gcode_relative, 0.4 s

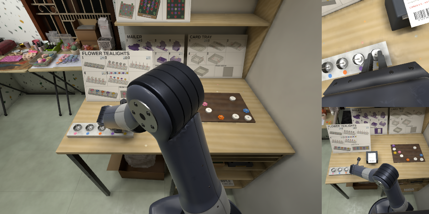R 483 276 54, 50 -6 -86, -10 -99 1, 16. Base. Head -6 45. Camera 22 146 632, 70 -7 -71, -10 -99 0

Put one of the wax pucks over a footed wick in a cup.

G91 G1 X2.6 Y-5.4 Z30.1 A0.0 B0.5 C0.0 S16.2
